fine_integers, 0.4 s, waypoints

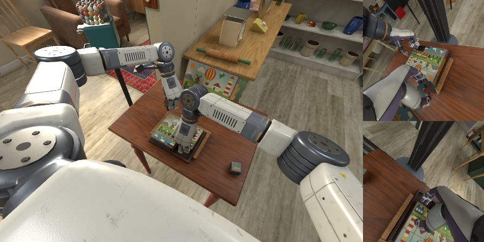R 388 169 67, 32 1 -95, -95 -2 -32, 47, tips 15 16 125, 23 78 126, 6 78 126, -10 40 66, -21 39 59. L 498 346 100, 11 18 -98, 50 84 21, 34, tips 15 -22 124, 24 -71 125, 6 -71 125, -10 -41 57, -21 -41 52. Camera 112 39 629, 50 31 -81, 53 -85 0
38778,16885,6658,-20679,20239,-3305,4743,1529,1567,12461,2341,7798,12593,637,7821,12569,-957,4038,6596,-2094,3938,5935,49769,34597,10008,8130,29614,3097,3414,1486,-2152,12402,2387,-7051,12528,645,-7082,12534,-987,-4067,5745,-2143,-4079,5219

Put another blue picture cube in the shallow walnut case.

39151,10869,9267,-22435,19973,-1823,4740,1518,1511,12463,2374,7782,12595,633,7824,12565,-959,4048,6545,-2069,3934,5937,41424,25175,10331,3501,30875,2905,1961,1618,-3468,12129,2286,-6294,12352,617,-6347,12328,-1004,-4182,5626,-2134,-4139,5126
